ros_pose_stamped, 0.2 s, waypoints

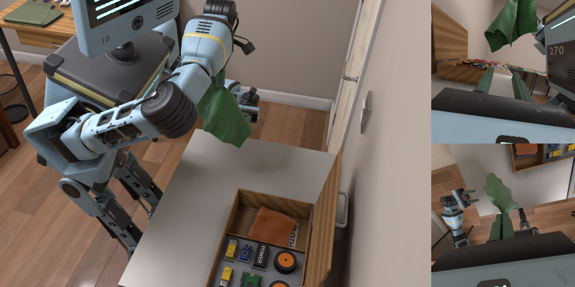R 372 35 438, -1 1 -100, 0 -100 -1, 3. L 389 198 152, 0 -96 26, -100 0 0, 40. Base. Camera 642 -878 1096, -22 69 -69, 96 29 -2
right_pose: {position: {x: 0.3718, y: 0.0350, z: 0.4383}, orientation: {x: -1.000, y: -0.001, z: 0.003, w: 0.004}}
right_gripper: {position: 0.0028}
left_pose: {position: {x: 0.3887, y: 0.1981, z: 0.1523}, orientation: {x: 0.429, y: -0.428, z: 0.563, w: 0.562}}
left_gripper: {position: 0.0405}
base: {forward: 0.0000, left: 0.0000, turn_left: 0.000}

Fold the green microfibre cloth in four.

right_pose: {position: {x: 0.3720, y: 0.0351, z: 0.4381}, orientation: {x: -1.000, y: -0.001, z: 0.002, w: 0.004}}
right_gripper: {position: 0.0000}
left_pose: {position: {x: 0.3888, y: 0.1981, z: 0.1521}, orientation: {x: 0.429, y: -0.428, z: 0.563, w: 0.561}}
